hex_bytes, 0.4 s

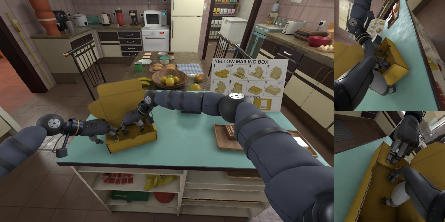R -168 518 467, -4 99 11, -99 -2 -14, 55, tips 13 9 125, 24 82 126, 6 77 125, -10 40 66, -21 39 60. L -265 495 400, 8 95 29, -92 18 -34, 50, tips 15 -14 124, 24 -79 126, 7 -79 125, -10 -40 66, -21 -39 60. Base. Head -19 40. Camera 536, 0 64 77, 100 0 0

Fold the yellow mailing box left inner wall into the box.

800800800800800800B258128497EA7FC7CB7F38008008008008008008008008008008008008008008007B3800800800800800800800800800800800800800800800800800800800800
